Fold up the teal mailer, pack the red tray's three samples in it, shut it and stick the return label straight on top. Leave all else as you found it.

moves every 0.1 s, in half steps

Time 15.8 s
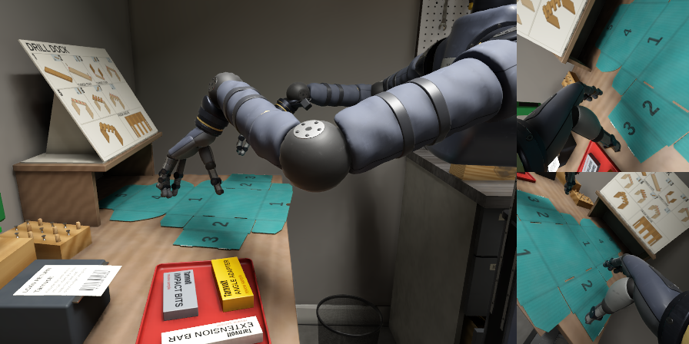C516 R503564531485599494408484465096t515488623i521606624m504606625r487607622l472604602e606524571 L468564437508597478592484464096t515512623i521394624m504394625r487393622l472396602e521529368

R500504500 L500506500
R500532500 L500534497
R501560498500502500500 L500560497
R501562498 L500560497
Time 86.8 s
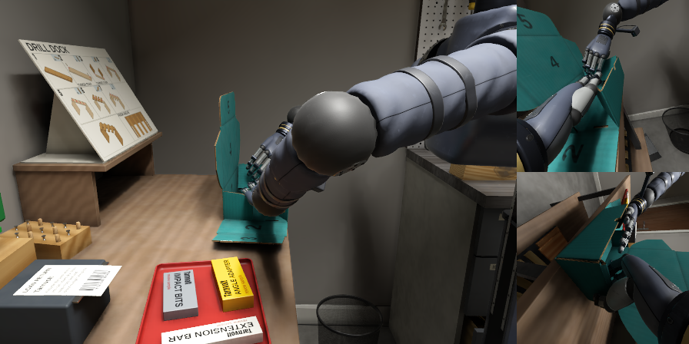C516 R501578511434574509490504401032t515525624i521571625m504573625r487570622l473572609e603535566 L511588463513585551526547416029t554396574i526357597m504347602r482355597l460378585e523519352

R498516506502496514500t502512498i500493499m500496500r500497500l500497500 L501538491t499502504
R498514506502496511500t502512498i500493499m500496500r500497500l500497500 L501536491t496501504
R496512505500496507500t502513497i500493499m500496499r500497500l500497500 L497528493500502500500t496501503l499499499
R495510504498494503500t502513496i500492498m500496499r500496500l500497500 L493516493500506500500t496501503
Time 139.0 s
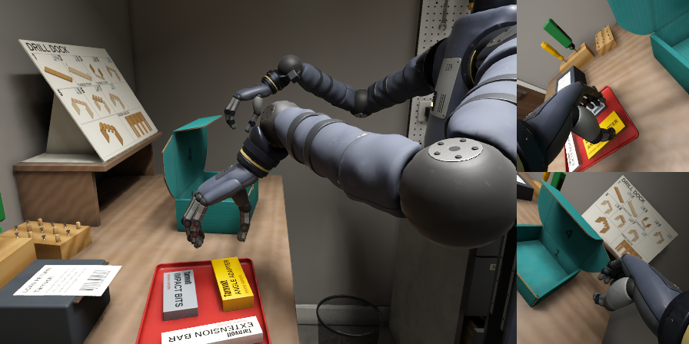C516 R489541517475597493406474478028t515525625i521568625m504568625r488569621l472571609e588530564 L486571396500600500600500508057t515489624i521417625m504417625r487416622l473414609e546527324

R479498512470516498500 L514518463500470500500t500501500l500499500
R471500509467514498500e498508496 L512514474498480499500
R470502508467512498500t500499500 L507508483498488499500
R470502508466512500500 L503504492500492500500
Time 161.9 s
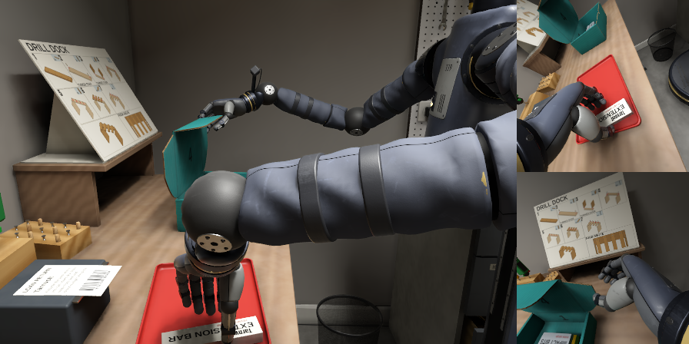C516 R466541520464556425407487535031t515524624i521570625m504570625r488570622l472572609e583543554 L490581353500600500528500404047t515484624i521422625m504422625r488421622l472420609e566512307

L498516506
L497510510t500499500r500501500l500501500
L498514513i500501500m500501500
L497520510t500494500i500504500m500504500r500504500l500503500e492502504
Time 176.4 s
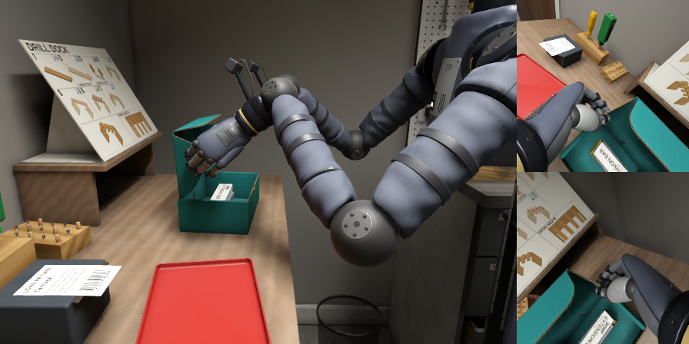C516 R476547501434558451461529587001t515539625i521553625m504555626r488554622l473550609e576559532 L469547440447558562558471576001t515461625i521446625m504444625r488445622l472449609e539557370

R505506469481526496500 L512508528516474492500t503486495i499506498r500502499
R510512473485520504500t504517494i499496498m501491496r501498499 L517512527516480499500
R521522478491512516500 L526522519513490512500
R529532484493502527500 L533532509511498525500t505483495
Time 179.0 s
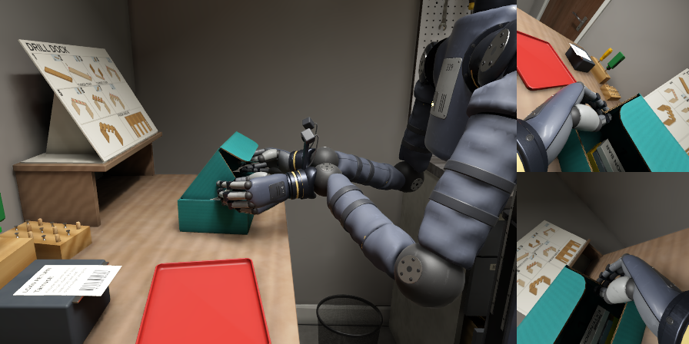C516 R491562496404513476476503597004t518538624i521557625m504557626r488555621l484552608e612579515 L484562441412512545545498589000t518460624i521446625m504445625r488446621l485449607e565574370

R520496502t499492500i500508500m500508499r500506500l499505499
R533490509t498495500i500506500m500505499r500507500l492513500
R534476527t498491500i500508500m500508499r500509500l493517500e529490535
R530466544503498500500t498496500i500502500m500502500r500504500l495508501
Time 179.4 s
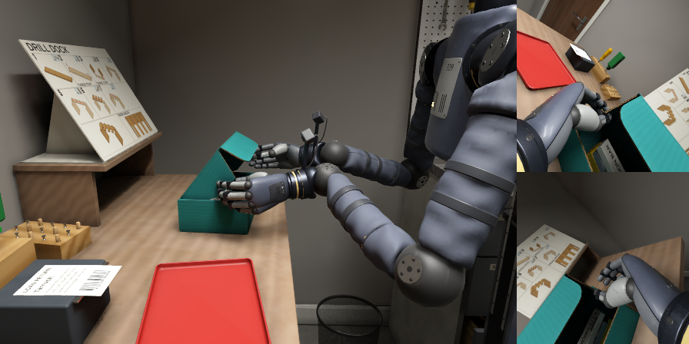C516 R498558500404513476476503597018t516531624i521564625m504564625r488564621l477566608e617578519 L484562441412512545546497589000t518460624i521446625m504445625r488446621l485449607e565574370

R517468542510494497500t499495500i500503500m500503500r500504500l496505501
R507476527518490496500t499496500i500503500m500503500r500504500l496503501
R499480514527486497500
R495484506530482497500t500497500i500503500m500503500r500503500l498503500
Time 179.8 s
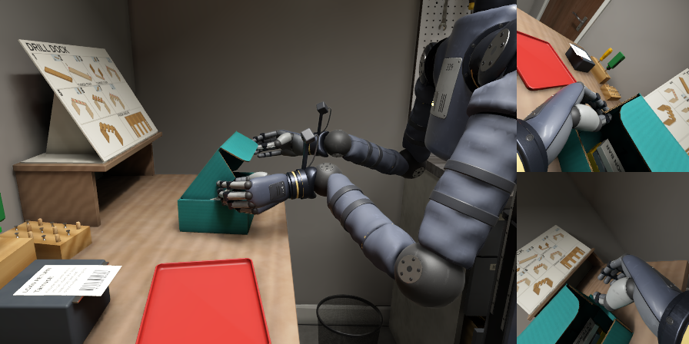C516 R501553505407520470467489594026t515527624i521567625m504568625r488568621l473570609e619573531 L484562441412512545546498589000t518460624i521446625m504445625r488446621l485448607e565574370

R495488504531480495500e494462567
R495488504532480493500t500497500i500502500m500502500r500502500l500502500
R493486503531482495500t500498500l500502500
R493488503531482495500t500497500i500502500m500502500r500502500l500503500
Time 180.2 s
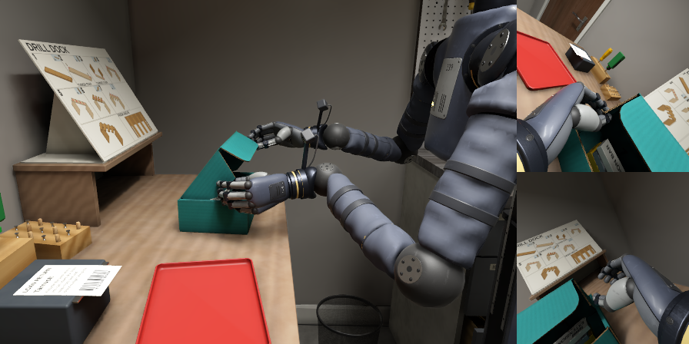C516 R500550505413532463453469583031t515524624i521570625m504570625r488570621l472572609e618565544 L484562441412512545545498589000t518460624i521446625m504445625r488446621l485448607e565574370

R494488501532480496500t500498500l500502500
R494486501532480496500t500498500i500502500m500502500r500503500l500502500
R493486503532482493500r500502500e485444551
R493486503532482493500t500498500i500502500m500502500r500502500l500502500e484442550
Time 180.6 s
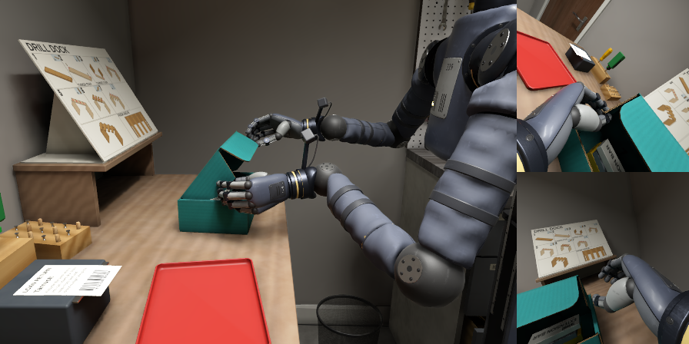C516 R500547505420545460441452565035t515522624i521572625m504572625r488573621l472574609e615554555 L484562441412512545545498589000t518460624i521446625m504445625r488446621l485448607e565574370

R493486500531480495500t500498500e486444544
R493488500531480495500t500497500i500503500m500503500r500502500l500503500e487446538 Lt498486495i499507497m500505498r500501500l488500502
R494488501531482495500l500502500e487444535
R494488501531482495500t500497500i500503500m500502500r500503500l500502500
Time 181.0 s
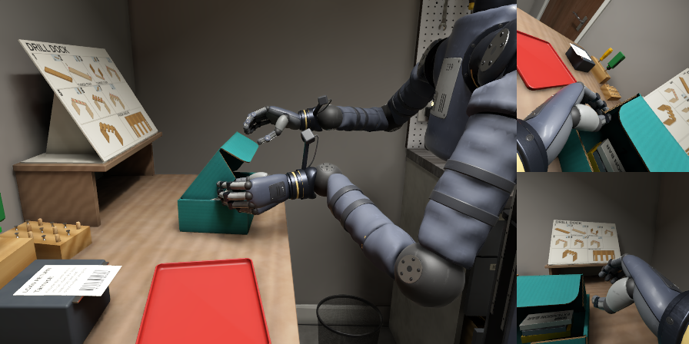C516 R499545505427557461431441543041t515519624i521575625m504575625r488575621l472577609e612542564 L484562441412512545545497589000t517460624i521446625m504445626r488446621l485449607e565574370

R493486500531480495500r500502500
R493486500532480496500t500498500i500502500m500502500r500502500l500502500 L499520502
R494486501532482496500l500502500
R494488501532482493500t500498500i500502500m500503500r500502500l500503500
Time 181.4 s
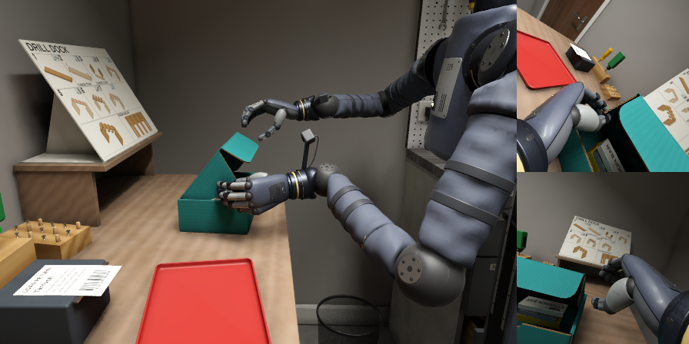C516 R499542505435568467425436517045t515517624i521577625m504577625r488577621l472579609e609530570 L484562441412512545545497589000t517460624i521446625m504445626r488446621l485449607e565574370

R494488498532480493500r500502500
R494486498531480495500t500497500i500502500m500502500r500503500l500502500 Lt500486495l486499502
R494486498531482495500
R492488497531482495500t501497500i500502500m500502500r500502500l500502500
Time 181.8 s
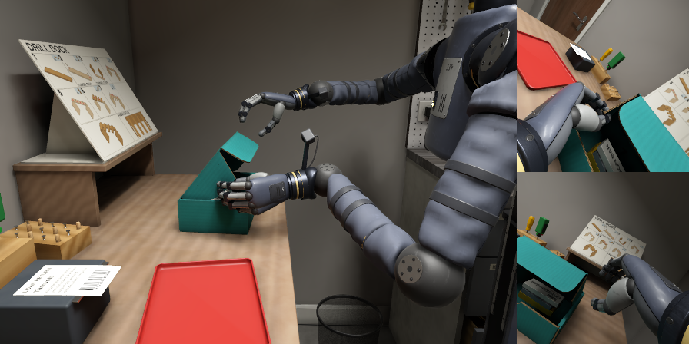C516 R498539505442578476422438490050t514514624i521579625m504579625r488580621l472582609e606520572 L484562441412512545545497589000t517460624i521446625m504445626r488446621l485449607e565574370

R490488490527486493500
R487488481522492486500t500498500i499503500m500502500r500502500l500503500
R483490463511504478500t500498500l500502500
R477492446502514474500t500497500i500503500m500503500r500503500l500502500
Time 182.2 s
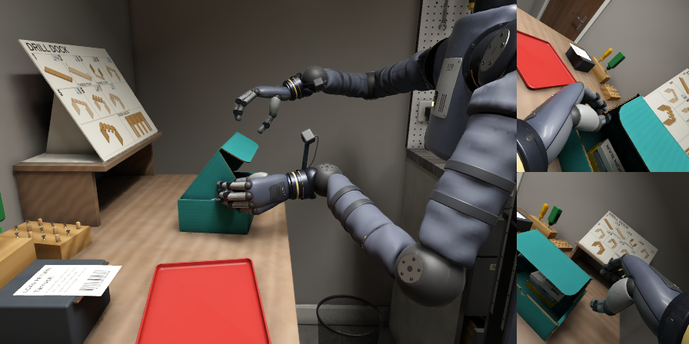C516 R496536499453587485415450482055t515512624i521582625m504581625r488582621l472585609e596516571 L484562441412512545545497589000t517460624i521446625m504445626r488446621l485449607e565574370

R475492440498520472500t500498500e396500459 Lt501486495
R473490438498522469500t500498500i500502500m500503500r500503500l500502500
R476490438498522469500
R476492438498522469500t500498500i500502500m500502500r500502500l501501500
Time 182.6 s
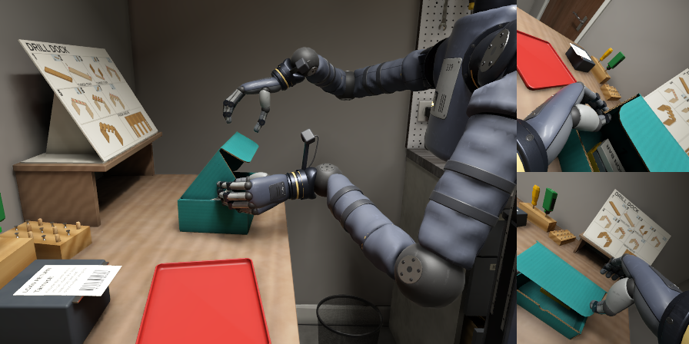C516 R492534486472595489404471497060t515510624i521584625m503585625r488585621l472587609e573515561 L484562441412512545545497589000t518460624i521446625m504445626r488446621l485449607e565574370

R475494440498522472500t500498500l501501500 Lt501486495i500506498l485499502
R475496442498520472500t500498500i500502500r500501500
R482510457498516479500r500501500l500501500
R487524473499510487500
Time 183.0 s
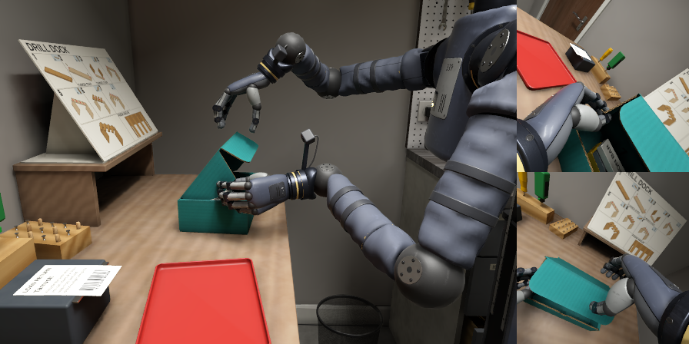C516 R489534475487599490401488510063t515508624i521586625m503586625r487586621l473588609e556513546 L484562441412512546546497589000t518460624i521446625m504445626r488446621l485449607e565574370

R491540489500506493500
R495546496t500501500i500499500r500498500l500498500
R497536500500500503500t500506500i500497500m501498500e508512506
R496524502499500504500t500504500i500496500m501497500r500497500l500496500 Lt502486495l484499503
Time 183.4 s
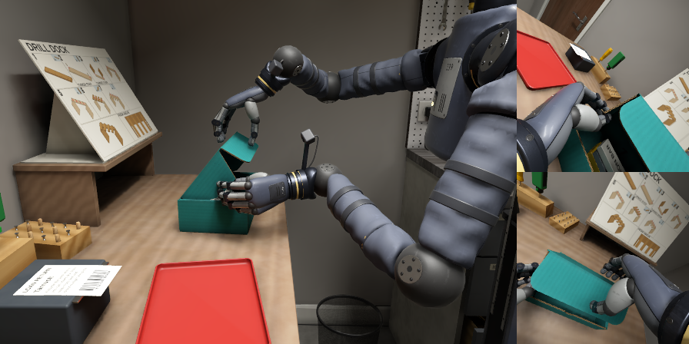C516 R488543474489599491401490513059t515511624i521584625m504585625r487585621l473586609e556516544 L484562441412512545546497589000t518460624i521446625m504445626r488446621l485449607e565574370

R496514502500500507500t500503500i500498500m500499500r500496500
R496510499501500508500t500507500i500495500m500497500r500494500l500495500
R494510501502500514500t501512499i500493500m500496500
R492512501503500520500t501510499r500496500l500496500
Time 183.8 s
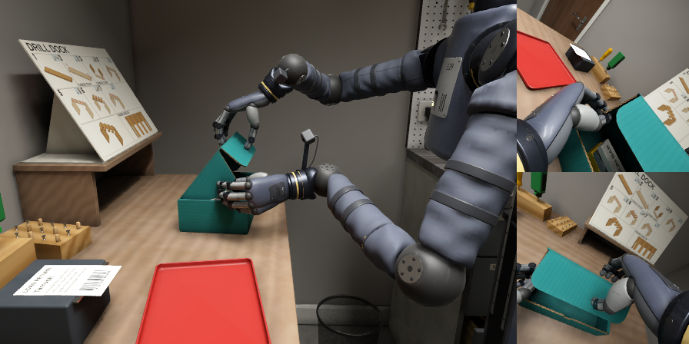C516 R487545474480598492403481512047t515518624i521578625m504581625r488579621l473581609e557518545 L484562441412512546546498589000t518460624i521446625m504445626r488446621l485449607e565574370

R493512503504500522500t501511498i500494499m500495499r500495500l500495500
R494512501502500524500t500503500i500499500m500498500
R496512499502500524500t500504500i500498500m500496500r500495500l500495500
R494512501502500521500t500503500i500498500m500497500r500496500 Ll483498502
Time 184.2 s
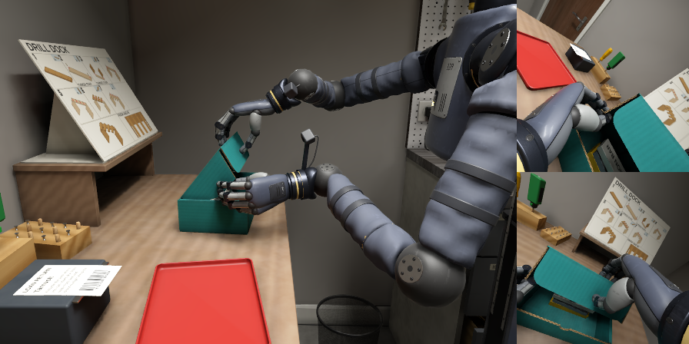C516 R486547474463593494408464512038t516522624i521574625m504576625r488573621l473575609e560522547 L484562441412512545546498589000t518460624i521446625m504445626r488446621l485449607e565574370

R494512501501500516500t500504500i500497500m500497500r500496500l500496500
R494510501500500510500t500504500i500497500m500497500r500499500
Ri500497500m500497500l500497500
Rt500504500i500497500m500497500r500499500l500497500
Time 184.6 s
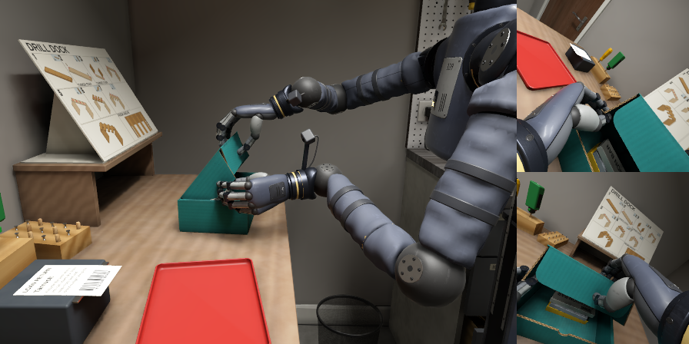C516 R486547474456590494410457512033t516525624i521572625m504573625r488572622l473571609e562525548 L484562441412512545546498589000t518460624i521446625m504445626r488446621l485449607e565574370

R497506500501500498500i500497500m500497500
Rt500505499i500496500r500499500l500498500
Rt500503500i500497500l500498500
Rt500501500 Lm501506497l482498503
R494506501500500500500t499500500i500498500
Rl500501500
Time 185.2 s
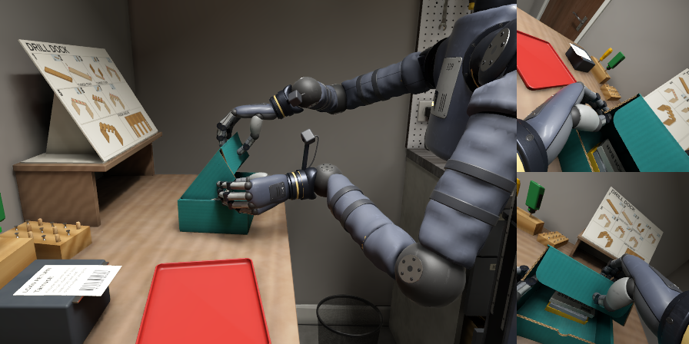C516 R486547474456590495411457511032t516525624i521571626m504572625r488572622l473569609e562525548 L484562441412512545546498589000t518460624i521446625m505445626r488446621l485449607e565574370

Rt499500500i500499500m500499500l500501500
R497506500
hold
Rt500499500 Lt502489496i500504498m500504498l488498503
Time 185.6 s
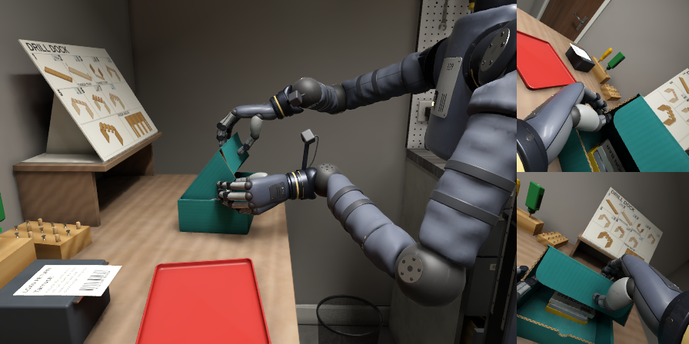C516 R486547474456590495411456511033t515524624i521571626m504572626r488572622l473570609e562525548 L484562441412512545546498589000t518460624i521446625m505445625r488446621l485449607e565574370

L500516503t501496499i500501500m500501500l496499501
L502514501t500501500i500499500m500499500r500499500l500499500
L502510501t500503500i500498500m500498500r500498500l499498500
L502508501t499500500i500501500m500501500r499500500l497500500
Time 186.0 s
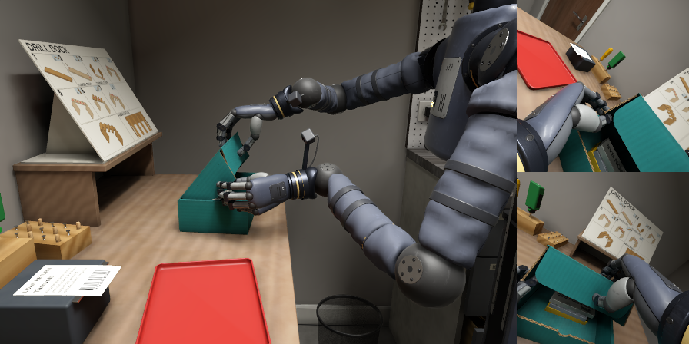C516 R486547474456590495411457511034t515523624i521571626m504572626r488572622l473570609e562525548 L484563441412512546546497589003t518462624i521444625m505443626r488445621l485447607e565574370

L506504499t500501500i500499500m500500499r500499500l499500500
L511502498t500504500i500497500m500497499r500496500l500498500
L524498490t499507500i500493500m500493499r500493500l493486501
L534494477t498504500i500497500m500497500r500493500l494491500
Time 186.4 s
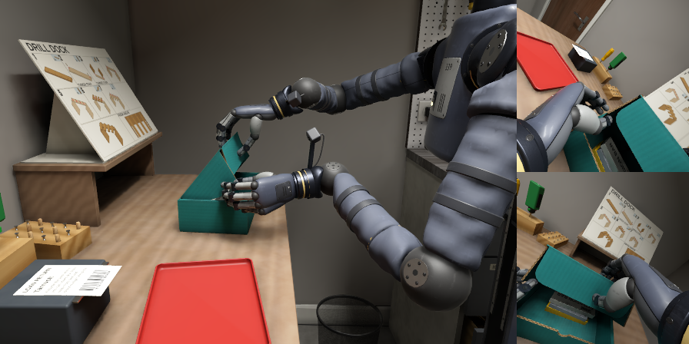C516 R486548474456590495411457511034t515523624i521571626m504572626r488572622l473570609e562525548 L487562440412513546546497589010t518466624i521440625m505440625r488441622l482443608e567575369

L527492456497500500500t498504500i500497500m500497500r500495500l494493501
R500506500 L516494437494502501500t498502500l495496501e511488434
R503510500501500506500 L501494437484504501500m499498500l496497501e498476424
R508518499501500513500i500500499 L487494443473508500500i500498500l497498500
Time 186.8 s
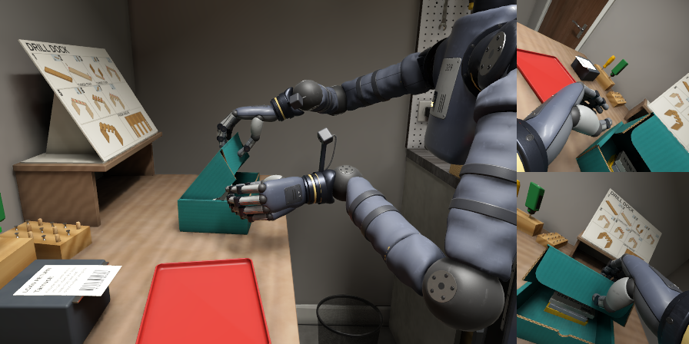C516 R486548474454589495411455511034t515523624i521571626m504572626r488572622l473570609e562526548 L491561428413516546547502588017t515469625i521438625m504437625r488436622l474435609e569572356

R518530498504500522500i500500499e521528508 L480494449467510501500l498499500
R526538499505500531500t500499500i500501500m500501500r500501500l500501500e529538508 L478494452464510501500t500501500m500499500
R526544499504500532500 L478494452463510503500
R526546499503500530500t500499500i500501501m500501500r500501500l500501500 L478494452463510503500
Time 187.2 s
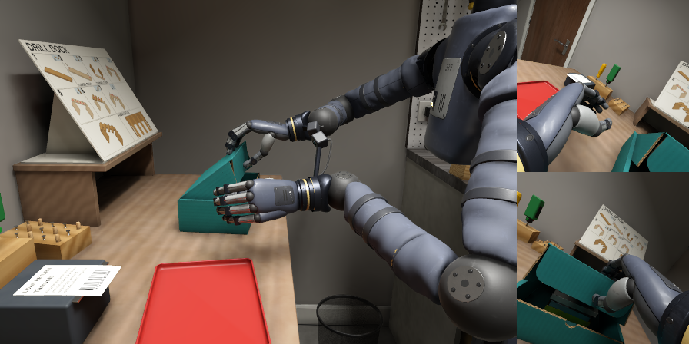C516 R491555473434575497425435509037t515522624i521573626m504573626r487573622l473570609e568534549 L486560415417529547554529579019t515470625i521436625m504436625r488436622l473434609e567563341

R524546498503500527500t500499500l500501500 L480494453463510503500
R520544497502500521500r500501500 L480492453464510501500t500501500r500499500l500499500
R514532498500500503500 L480494453464510501500e492440443
R508520496499500484500t500499500i500500499m500500499r500501500l500501500 L480494453464510501500i500499500
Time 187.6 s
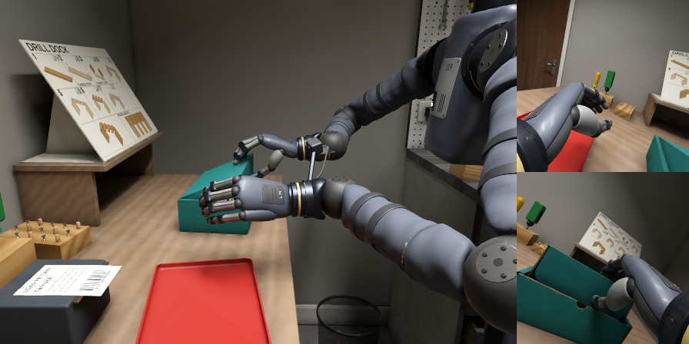C516 R494561473427568498432427508040t515520624i521574626m504575626r487575622l473571609e573541548 L482558406419539544559547565020t515471625i521436625m504436625r488435622l473433609e565551327

R505510496497500473500 L478494452464510501500
R505506496496500465500t501499500i500500499m500501500r500501500l500502500e482476502 L478494455464510501500m500499500
R507508497495500462500r500501500l500502500 L478494455463510503500
R508512496495500462500 L480494453463512503500t500501500r500499500l500499500
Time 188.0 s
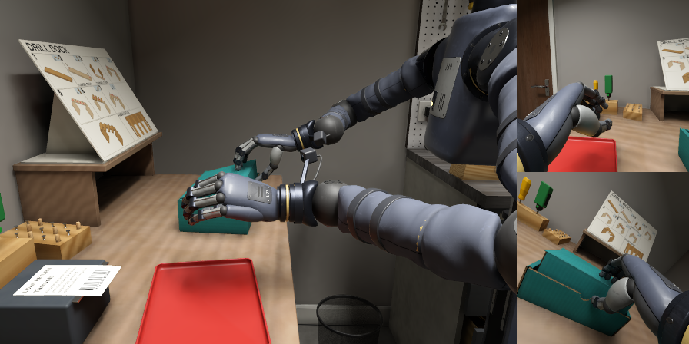C516 R497564472448585496415449511043t516518624i521575625m504578626r487576622l473573609e570537549 L477557395422551537563566542021t515471625i521435625m504435625r488435622l473433609e566539318

R508518496496500465500 L480494453464512501500
R507524497497498470500i500500501m501497500 L480494453464510501500
R507528500498498476500m501496499r500499500e493490500 L480494453463510503500
R504524501497500483500m500495499e494494498 L481494454463510503500i500499500m500499500
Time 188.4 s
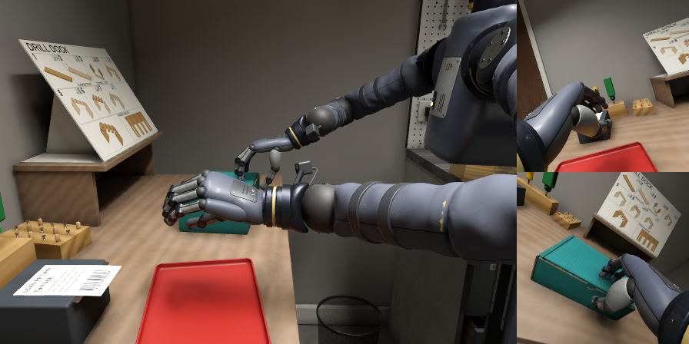C516 R499569472467594493406467511044t516518624i521575626m505579626r487576622l473574609e568535548 L472556384424559528564575516022t515472625i521435625m504435625r488434622l473432609e568526311

R503516500498502489500t500501500m500495499e496498499 L480494456464510501500
R503504500m500495500 L480494456466510503500t500501500r500499500l500499500
R503484502m500494500 L481498454469506502500
R502462501m500494499 L480504456473498500500
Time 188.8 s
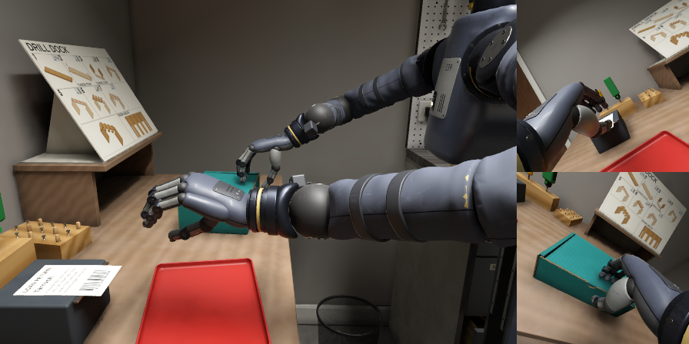C516 R499568472470595493405471511040t516519624i521575626m505574625r487575622l473574609e567534548 L468556373425564516563577493024t515473625i521434625m504434625r488433622l473431609e570517307

R500446500500500500500t499500500i500501500m500499500l500504500 L482518460483484500500
R503448500m499502500 L484530464493472500500
R502460501i500500499 L486536468498468499500
R499476502 L488532472500470500500i500499500m500499500
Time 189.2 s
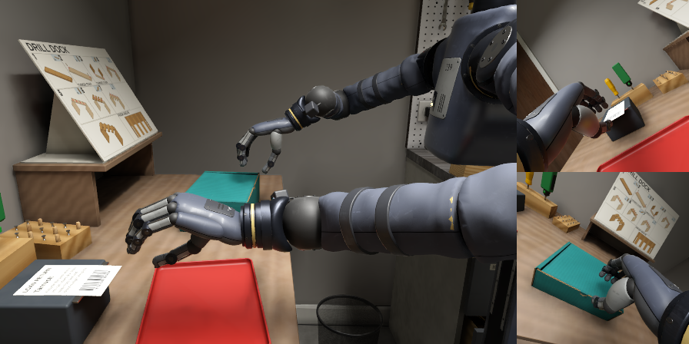C516 R500558472470595493405471511041t515519624i521576626m504575625r487575622l473577609e565530549 L465561365424565500565576500024t515473625i521434625m504434625r488433622l473431609e568522309

R500488500e494488501 L492524480499478502500e485524514
R500494500 L494514488500486500500
L497506493500492500500
L500502497500496500500
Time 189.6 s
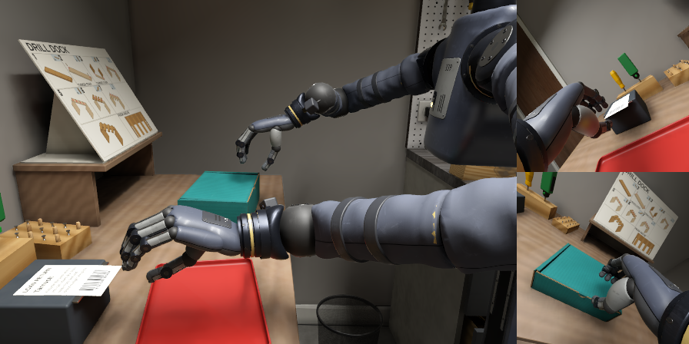C516 R499557472470595493405471511041t515519624i521575625m504575625r487575622l473577609e564528549 L463565361424564490564577508025t515473625i522433625m504433625r488433622l473431609e566525311

L500500500
hold
hold
L487518501498500516500i499501500m500501500
L476532500495500531500t500499500m501500500r500502500l500502500
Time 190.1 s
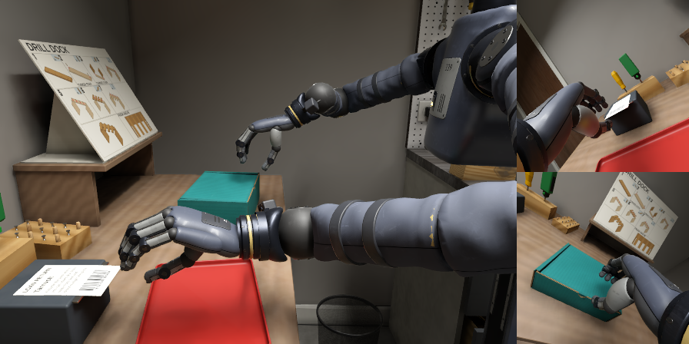C516 R500557472470595493405471511041t515519624i521575625m504575625r487575622l473577609e564528549 L462566361421560490560580508025t515473625i521433625m504433625r488433622l473431609e566528312

L470534501497500528500t501494499i500503500m500501500
L468522499499498519500t500497500i500503500m500503500r500503500l500503500
L467510501497500510500t500497499m500501499
L467500501t500493498i500504499m500502499r500503500l500503500
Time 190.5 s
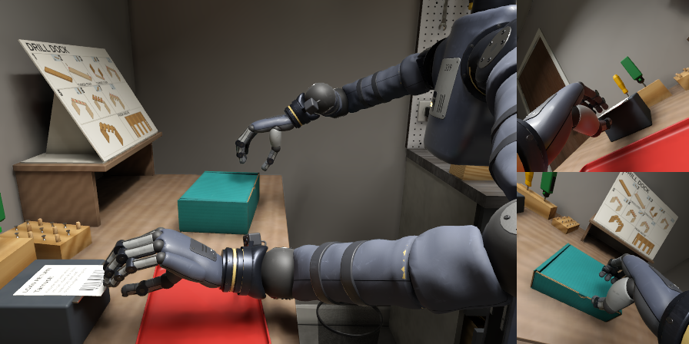C516 R499557472470595493405471511041t515519624i521575625m504575625r487575622l473577609e564528549 L455571361413547488547588506018t515469624i521436625m504435625r488436622l473434609e563538319

L473498500t500501500i500501500m500500501
L483500500t500497499i500503499m500501500
L490500500t501493498i500504498m500503499
Lt500500501i500501500m500503500
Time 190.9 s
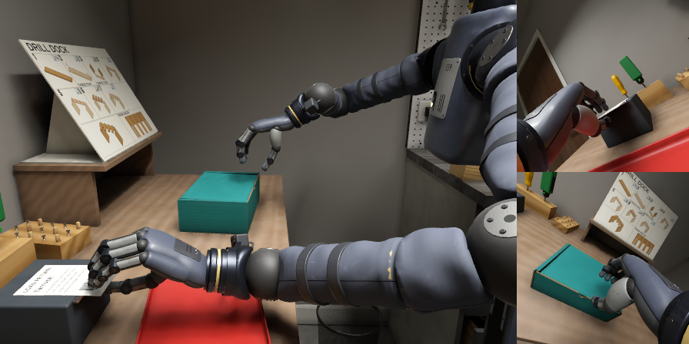C516 R499557472470595493405471511041t515519624i521575625m504575625r487575622l473577609e564528549 L450571361412547488547588506011t515464623i521440624m504437625r488438622l473436609e561539320

Lt500502501m500500501
Lt499504502m500501501r500503500l500502500
Lt500498501i500503501m500505500r500505500l500504500
Lr500505500
